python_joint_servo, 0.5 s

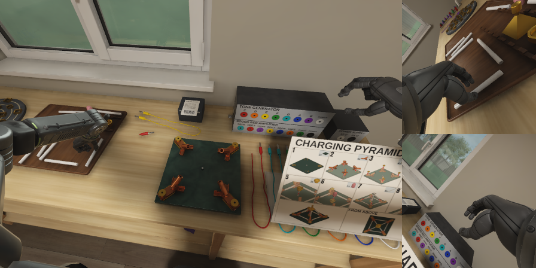R joints 86 92 -81 126 64 -19 30, 511 -288 371, 58 27 -76, 69 32 64, 28, tips 13 19 105, 20 59 105, 5 60 105, -8 34 55, -18 33 50. L joints 78 55 -115 66 61 -71 121, 513 534 33, 0 0 -100, 7 -100 0, 20, tips 12 -23 104, 20 -55 105, 5 -56 105, -8 -34 55, -18 -33 50. Torso joints 741. Base. Head 8 48. Camera 131 11 630, 66 9 -74, 14 -99 0
right.servo_j([1.497, 1.609, -1.414, 2.204, 1.111, -0.330, 0.526])
right.gripper.move(0.028)
right.move_thumb(0.013, 0.019, 0.105)
right.move_index(0.020, 0.059, 0.105)
right.move_middle(0.005, 0.060, 0.105)
right.move_ring(-0.008, 0.034, 0.055)
right.move_little(-0.018, 0.033, 0.050)
left.servo_j([1.369, 0.964, -2.004, 1.146, 1.057, -1.232, 2.114])
left.gripper.move(0.020)
left.move_thumb(0.012, -0.023, 0.104)
left.move_index(0.020, -0.055, 0.105)
left.move_middle(0.005, -0.056, 0.105)
left.move_ring(-0.008, -0.034, 0.055)
left.move_little(-0.018, -0.033, 0.050)
torso.move(0.741)
base.move(0.000, 0.000, 0.000)
head.move(0.139, 0.837)

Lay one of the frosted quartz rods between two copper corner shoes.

right.servo_j([1.497, 1.608, -1.415, 2.204, 1.109, -0.331, 0.527])
left.servo_j([1.326, 0.936, -2.001, 1.097, 1.058, -1.196, 2.120])
left.gripper.move(0.000)
left.move_thumb(0.013, -0.031, 0.104)
left.move_index(0.020, -0.047, 0.105)
left.move_middle(0.005, -0.049, 0.105)
head.move(0.142, 0.837)
